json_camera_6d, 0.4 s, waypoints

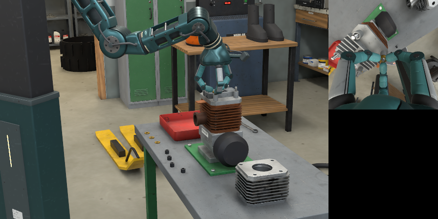R 161 -52 1563, 3 96 29, -79 20 -58, 15, tips 0 -16 136, 13 8 136, -14 8 137. Base. Camera 664, -3 -95 -30
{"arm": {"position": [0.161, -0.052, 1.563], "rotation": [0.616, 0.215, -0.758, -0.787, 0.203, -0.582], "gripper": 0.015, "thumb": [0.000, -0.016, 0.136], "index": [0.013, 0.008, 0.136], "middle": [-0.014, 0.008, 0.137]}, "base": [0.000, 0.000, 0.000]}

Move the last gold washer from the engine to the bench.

{"arm": {"position": [0.158, -0.070, 1.559], "rotation": [0.629, 0.211, -0.748, -0.777, 0.207, -0.595], "gripper": 0.000, "thumb": [0.000, -0.013, 0.134], "index": [0.009, 0.006, 0.134], "middle": [-0.009, 0.005, 0.133]}, "base": [0.000, 0.000, 0.000]}
